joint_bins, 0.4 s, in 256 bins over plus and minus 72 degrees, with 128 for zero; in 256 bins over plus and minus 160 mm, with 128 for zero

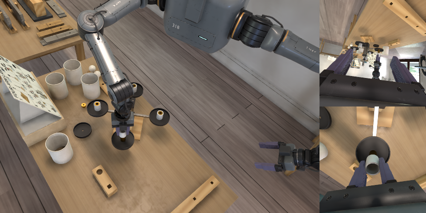R joints 81 16 -110 83 -67 -5 116, 482 -75 226, 0 0 -100, -65 76 0, 33. L joints 106 93 -129 83 -72 53 -6, 312 499 349, 7 -78 -62, 100 9 0, 94. Torso joints 561. Base. Camera 947 273 1145, -59 -24 -77, -51 85 12

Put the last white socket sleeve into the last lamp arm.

126 127 127 125 130 127 126 1 128 128 128 128 128 128 128 255 128 128 128 128
